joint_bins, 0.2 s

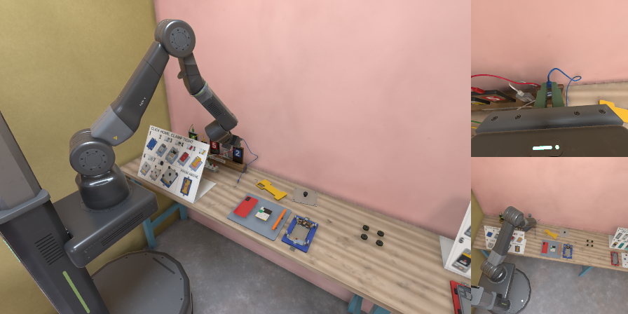R joints 26 51 90 112 21 -131, 644 -170 155, 77 0 -64, 1 -100 0, 8. Torso joints 440. Base. Camera -229 -712 711, 72 45 -52, 54 -84 2

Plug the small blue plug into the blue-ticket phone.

127 129 126 121 126 136 0 128 128 128 128
